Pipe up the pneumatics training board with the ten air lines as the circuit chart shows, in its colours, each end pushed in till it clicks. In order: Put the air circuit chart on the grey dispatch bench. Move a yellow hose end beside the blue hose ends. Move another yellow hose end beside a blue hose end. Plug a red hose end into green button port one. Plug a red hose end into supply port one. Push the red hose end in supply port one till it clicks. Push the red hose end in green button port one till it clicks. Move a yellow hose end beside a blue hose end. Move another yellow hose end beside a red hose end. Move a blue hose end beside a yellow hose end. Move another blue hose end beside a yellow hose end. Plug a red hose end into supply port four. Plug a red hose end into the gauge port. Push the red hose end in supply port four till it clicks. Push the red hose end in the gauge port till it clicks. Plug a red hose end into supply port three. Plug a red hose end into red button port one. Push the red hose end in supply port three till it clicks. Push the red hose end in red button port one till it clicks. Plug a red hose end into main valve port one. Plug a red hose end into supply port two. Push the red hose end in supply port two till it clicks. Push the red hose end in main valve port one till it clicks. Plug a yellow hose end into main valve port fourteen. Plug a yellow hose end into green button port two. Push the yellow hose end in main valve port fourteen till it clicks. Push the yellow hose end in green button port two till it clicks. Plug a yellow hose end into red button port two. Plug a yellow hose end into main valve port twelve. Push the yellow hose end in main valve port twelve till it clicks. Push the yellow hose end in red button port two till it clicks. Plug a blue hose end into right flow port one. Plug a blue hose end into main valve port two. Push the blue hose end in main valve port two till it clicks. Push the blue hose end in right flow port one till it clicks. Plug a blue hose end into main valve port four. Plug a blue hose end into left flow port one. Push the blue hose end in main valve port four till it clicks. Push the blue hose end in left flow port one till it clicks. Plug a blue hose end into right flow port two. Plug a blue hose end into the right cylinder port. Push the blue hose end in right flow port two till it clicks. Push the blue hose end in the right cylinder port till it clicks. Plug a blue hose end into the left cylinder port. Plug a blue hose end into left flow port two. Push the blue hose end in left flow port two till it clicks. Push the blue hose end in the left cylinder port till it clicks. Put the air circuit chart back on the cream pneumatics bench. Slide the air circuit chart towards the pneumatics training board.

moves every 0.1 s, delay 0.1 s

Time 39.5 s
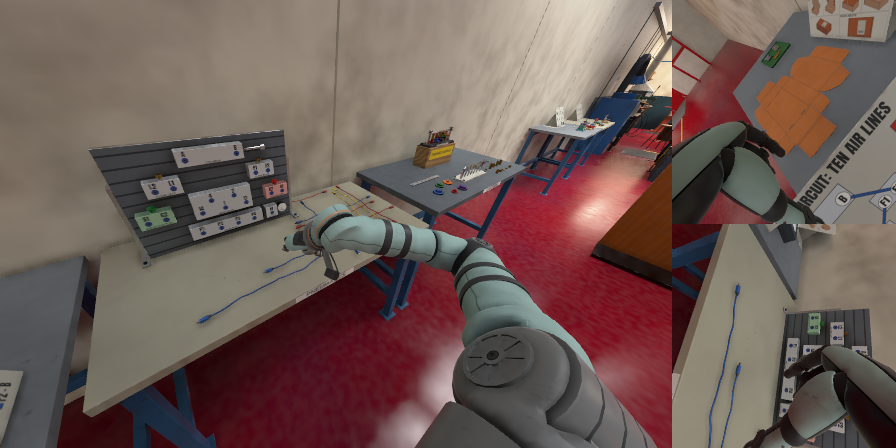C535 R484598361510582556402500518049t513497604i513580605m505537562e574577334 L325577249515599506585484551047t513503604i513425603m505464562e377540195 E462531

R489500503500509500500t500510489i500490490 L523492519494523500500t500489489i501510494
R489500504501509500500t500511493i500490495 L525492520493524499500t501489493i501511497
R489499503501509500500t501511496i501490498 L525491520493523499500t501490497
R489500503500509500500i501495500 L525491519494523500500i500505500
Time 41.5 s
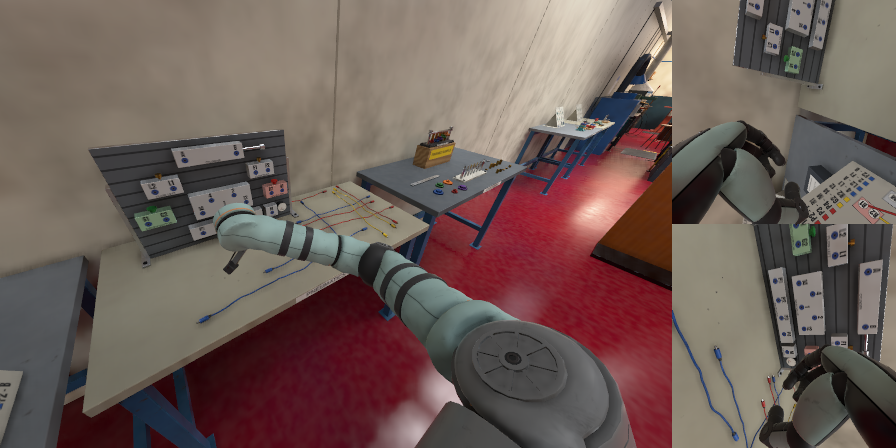C535 R459602369544582536437500577012t514522590i514557592m505536563e527583335 L376562291453586482535500406013t514478591i514443592m505464563e378544212 E462531

R492499503500507500500 L520494513500519505500
R494499502501505501500 L515495509500514503500
R497499500501503501500 L511496506500509502500
R500499499500502500500 L506497502500504501500
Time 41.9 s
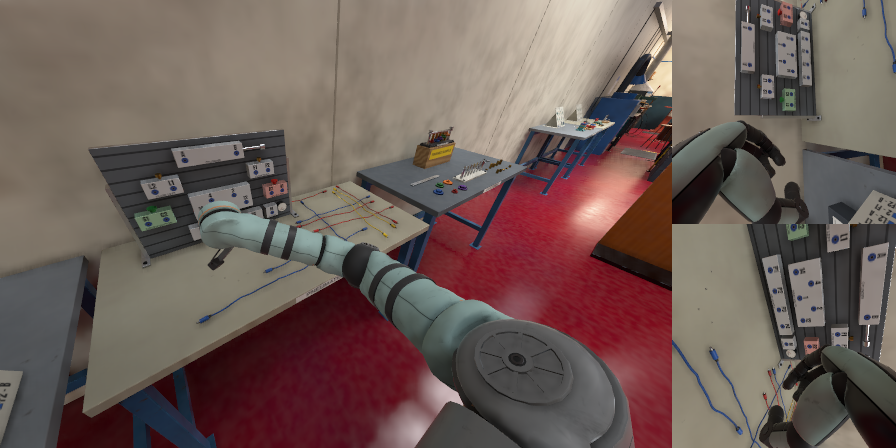C535 R455602371548582531446500584012t514522590i514557592m505536563e519582332 L384560298443582496506500400013t514478591i514443592m505464563e378547215 E462531

hold
hold
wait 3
L500499499
hold
